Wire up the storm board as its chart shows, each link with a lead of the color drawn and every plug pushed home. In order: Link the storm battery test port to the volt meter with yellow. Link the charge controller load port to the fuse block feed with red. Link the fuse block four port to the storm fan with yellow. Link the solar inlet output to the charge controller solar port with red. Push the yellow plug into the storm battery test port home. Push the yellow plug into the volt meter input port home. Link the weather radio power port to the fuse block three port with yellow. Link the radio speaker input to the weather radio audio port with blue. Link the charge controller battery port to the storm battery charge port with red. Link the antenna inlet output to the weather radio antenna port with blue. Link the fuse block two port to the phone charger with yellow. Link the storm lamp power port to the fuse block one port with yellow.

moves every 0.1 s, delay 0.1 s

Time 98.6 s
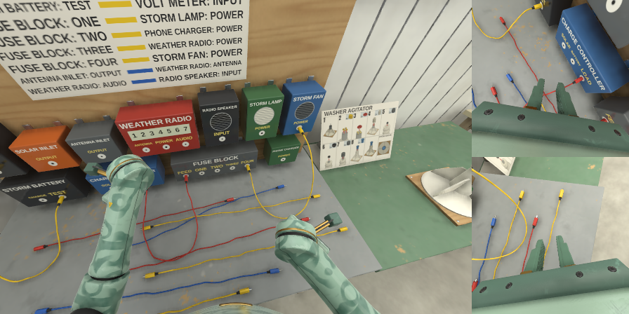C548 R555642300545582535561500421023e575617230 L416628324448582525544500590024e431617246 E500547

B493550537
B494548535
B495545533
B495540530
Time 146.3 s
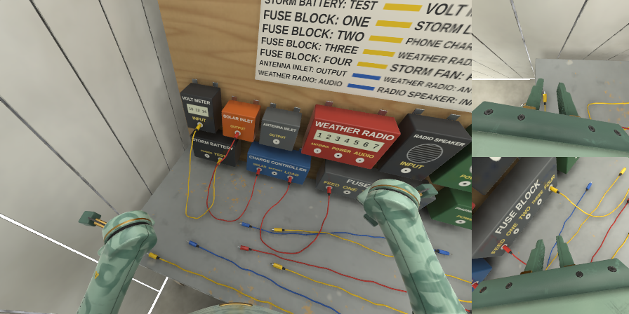C548 R605628309550582527548500413023e593612230 L428633296451582529552500585027e430617218 E500547

B494475485
B493470482
B491466480
B490462478
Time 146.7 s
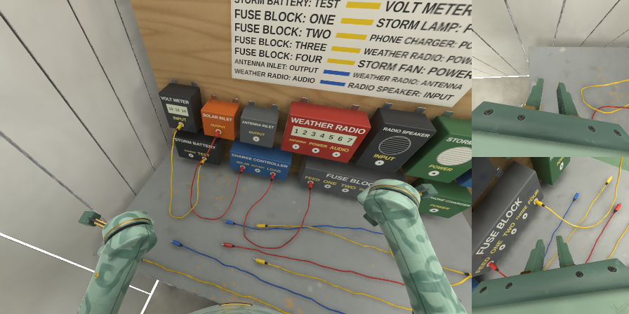C548 R605628309550582527548500413023e593612229 L428633296451582529552500585027e430617218 E500547

B489459476
B489456474
B488455473
B488454473
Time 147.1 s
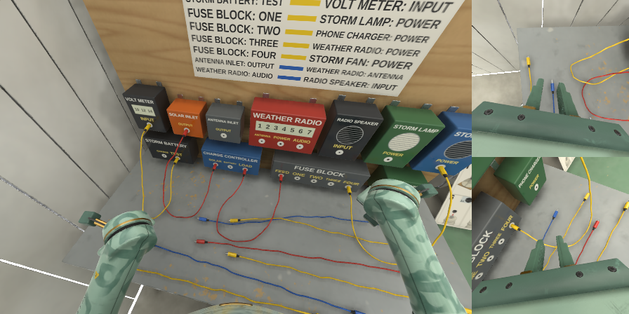C548 R604629309550582528548500413023e593612229 L428633296451582529552501585027e430617218 E500547

B488453473
B488454473
B488456473
B489458475
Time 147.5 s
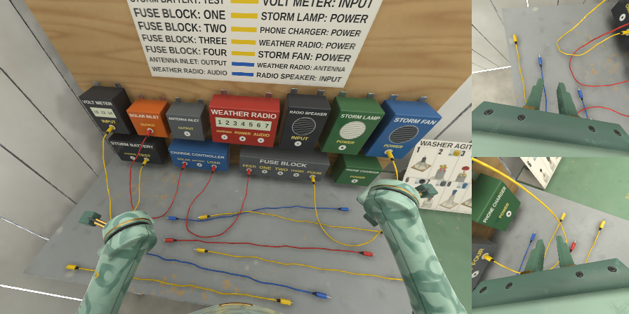C548 R604629309550582528549500413023e593612230 L427632296451582529552501585027e429617218 E500547

B490461477
B491464479
B492468481
B493473484
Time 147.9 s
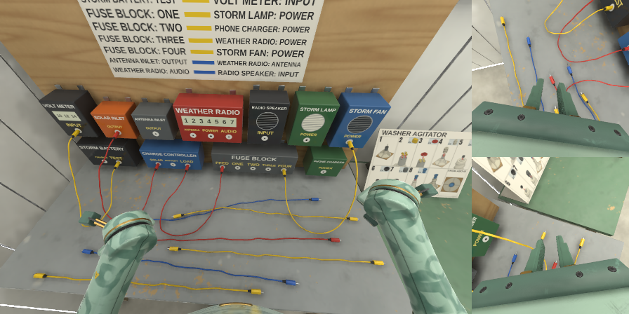C548 R604629309550582528549500413023e591612231 L427633296451582530552500585027e428617218 E500547

B494478487
B496484490
B498490494
B499495498
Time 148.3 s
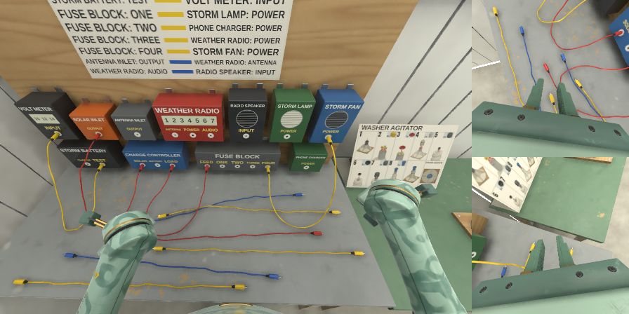C548 R604629309550582528549500413023e593612230 L427632296451582530552500585027e429617218 E500547

hold
hold
hold
hold
R500504504500502500500 L501502504500498500500
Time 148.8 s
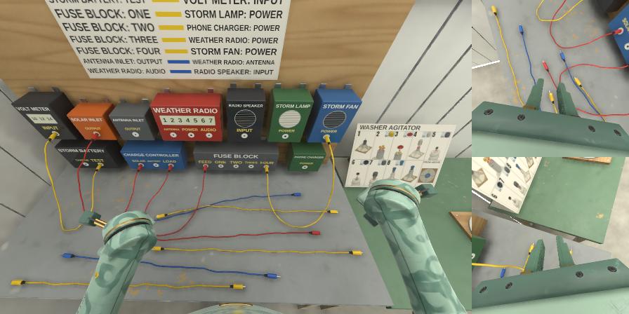C548 R604628309550582528548500413023e593612230 L428633296451582530552500585027e430617218 E500547

R499509509500505500500 L501506509500495500500
R498517517500508500500 L502512517500491500500
R498524524500511500500 L503516524500488500500
R497529529501515500500 L505520530500484500500
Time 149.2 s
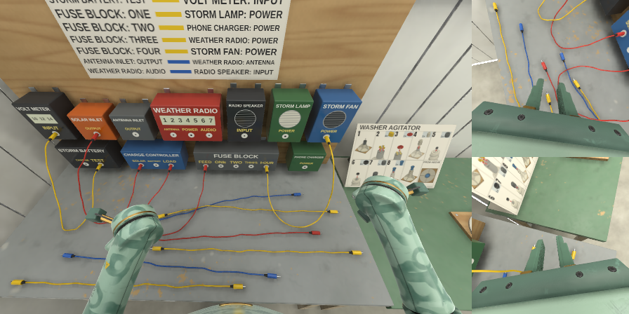C548 R604634315553582523540499409023e589613237 L428636301448582524544501590027e436618226 E500547

R494532531501517500500e482500538 L505523534501482500500e521500541
R491530529501518500500e480498538 L505524536501482500500e518497544
R488526524501518500500e477497536 L505523536501482500500e518494544
R486520517501516500500 L505521532501483500500e516492541
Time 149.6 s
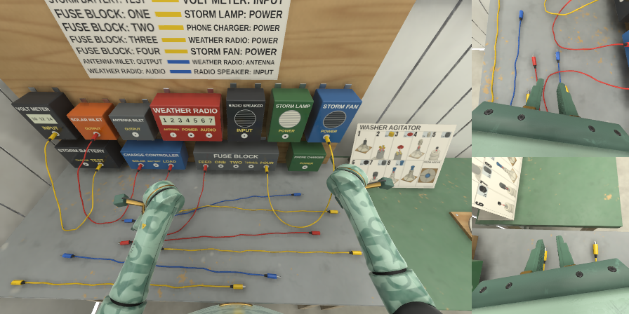C548 R601647327557582509516499401023e580613253 L430646316443582510518501598027e445617244 E500547

R486515511501514500500 L505518527501486499500e511490536
R489510506501510500500 L503513519501490499500
R492505503501506500500 L502507512501494500500
R496502501 L501503505501497500500
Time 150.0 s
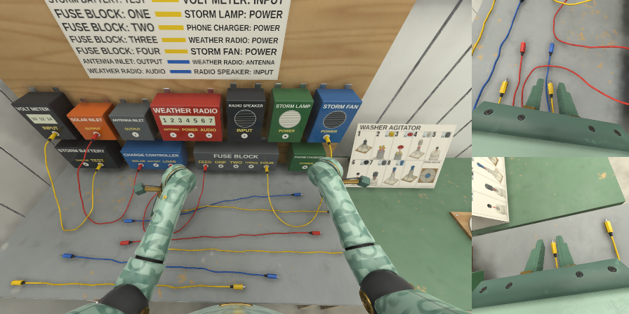C548 R596653331558582498497500400023e573612260 L432654326442582499499501600027e449614256 E500547

R499500500500501501500
R500500500
hold
hold
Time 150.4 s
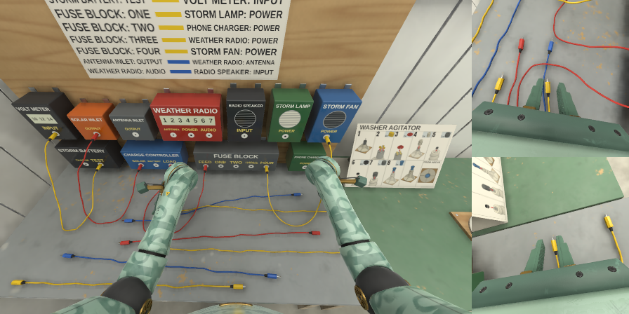C548 R595654332557582497496500400023e573611261 L432654327442582499498500600027e449614257 E500547

hold
R500503499500500500497 L500505500
R500508498 L500512501
R499515497500499500500 L499519502500501500500
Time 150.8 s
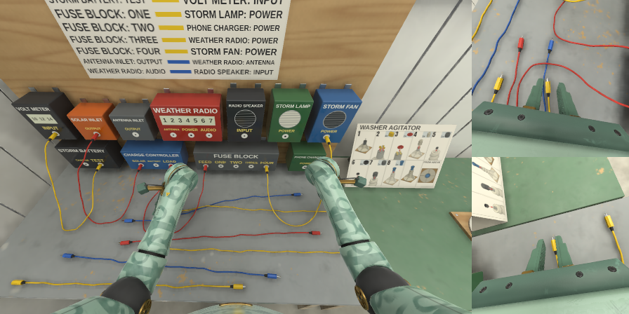C548 R595655332557582497496500400020e573611261 L432656327442582499498500600027e449614257 E500547

R498519497 L499524502
R498520497 L499523500
R499519498 L500518500
R500516498 L500512501
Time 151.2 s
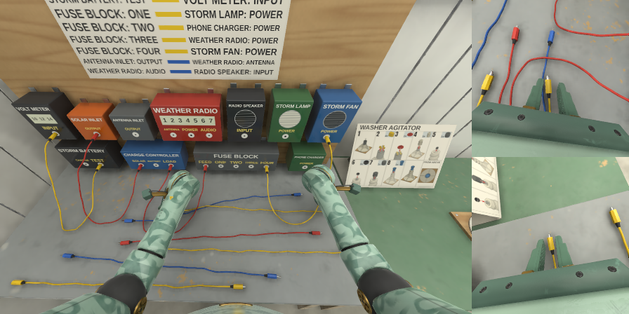C548 R594664330557582498496500400020e574612260 L432666328442582499498500600027e446613258 E500547

R500512499 L500507502
R500508498 L500503504
R500504497 L500500506e496498506
R500502494e504502495 L500499507
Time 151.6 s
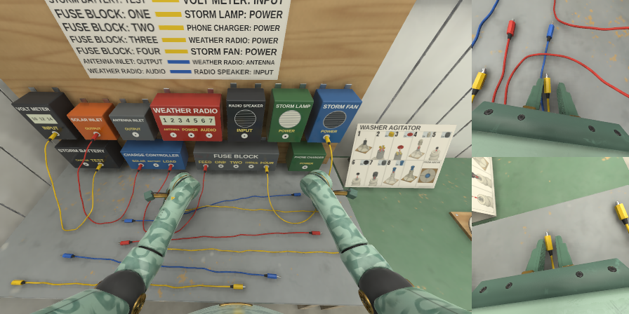C548 R594668330557582498496500400020e574612260 L431668329442582499499500600027e445612261 E500547

R499500493 L500500507
R499500493 L500500506
R500500495 L500500504
R500502498 L500502503
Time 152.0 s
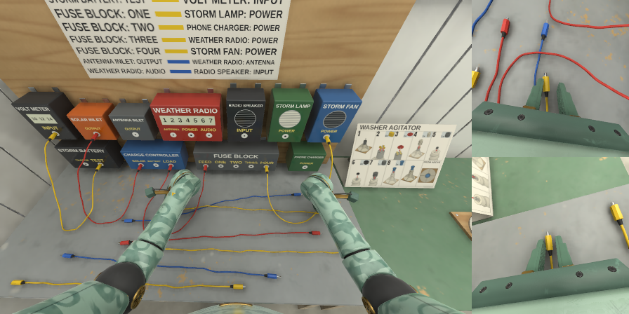C548 R594668327557582498497500400020e575613257 L431668332442582499498500600027e445611264 E500547

R500503499 L500503501
R500503499 L500503500
R500502499 L500502500
hold
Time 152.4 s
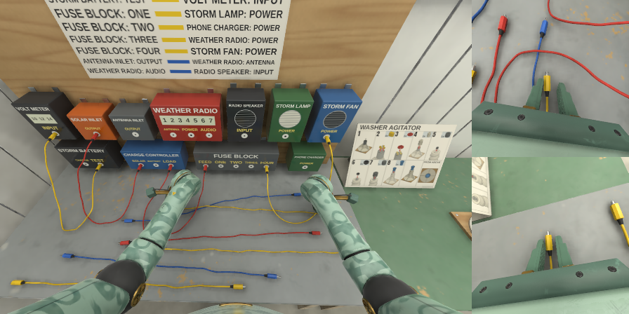C548 R594669327557582498496500400020e575613257 L432669332442582499498500600027e445611264 E500547

hold
hold
hold
R500500500500500500480 L500500499500500500473
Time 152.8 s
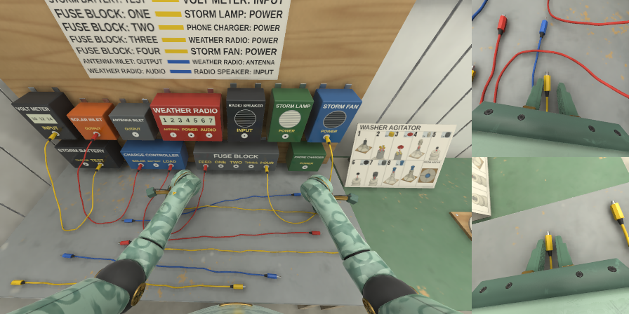C548 R594669327557582498496500400020e575613257 L432669332442582499499500600027e445611264 E500547

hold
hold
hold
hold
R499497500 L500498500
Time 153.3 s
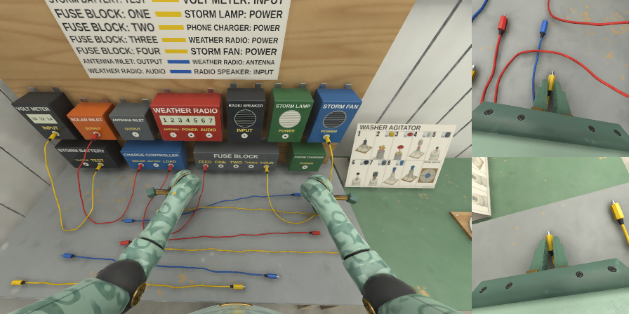C548 R594669327557582498496500400011e575613258 L432669332442582499499500600011e445611264 E500547

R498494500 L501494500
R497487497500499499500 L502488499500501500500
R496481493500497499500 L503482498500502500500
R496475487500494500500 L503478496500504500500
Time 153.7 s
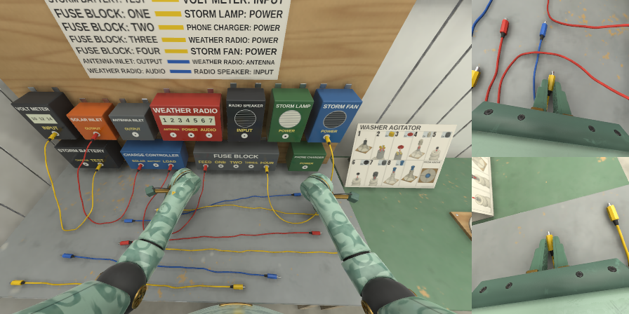C548 R593664326557582499499500400011e574614255 L432665332443582500500500600011e446612262 E500547

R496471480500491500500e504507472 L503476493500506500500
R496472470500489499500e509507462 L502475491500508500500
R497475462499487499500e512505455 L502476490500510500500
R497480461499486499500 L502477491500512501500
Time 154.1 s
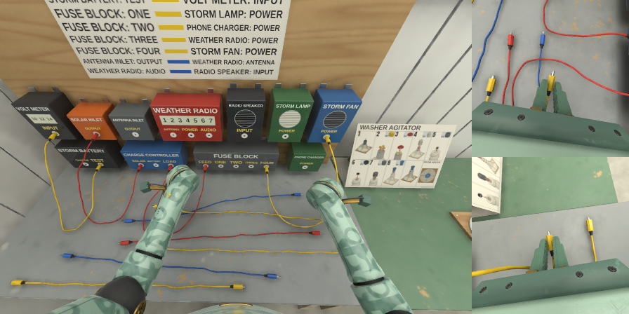C548 R591653314557582509515501401011e577617239 L434654329444583507512499599011e446615255 E500547

R494484464499486500500 L502478494499513501500e491504488
R486488476499486499500 L504479501499514501500
R477490490499485499500 L505480507500515501500
R468491504499485500500e499500501 L506481511500516500500
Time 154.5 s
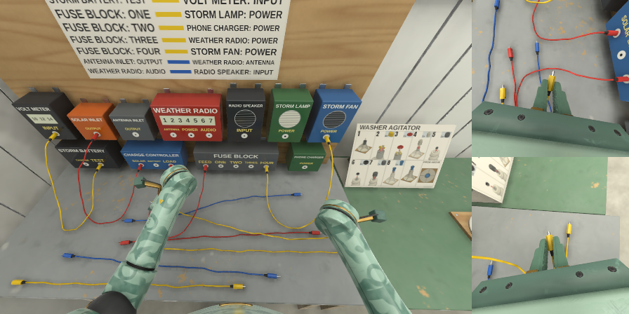C548 R587648304555582519533500406011e581616227 L435646328445582517530500595011e443616252 E500547

R460491515500484500500e494502513 L507482515500518500500
R456491522500483500500e490503521 L507482517500518500500
R454492523500483500500e488503523 L507483517500518500500
R454492523500483501500e488501525 L508482517500518500500
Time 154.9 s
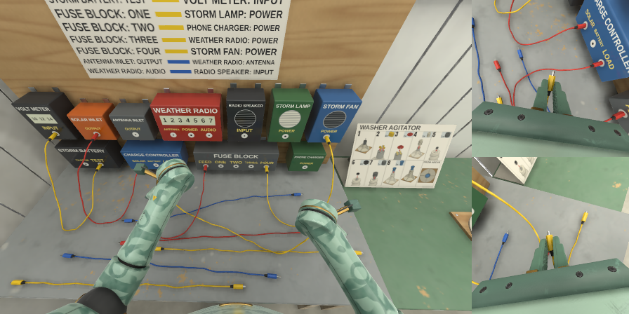C548 R567643312548581533557500418011e577617233 L439637335453582533557500582011e436615255 E500547

R454492523500483501500e487500526 L508482516500518500500
R454492524500483501500e487499527 L508482516500518499500
R454492524500483500500e487497528 L508482517500518499500
R456492524500483500500e489495528 L508482517500518500500
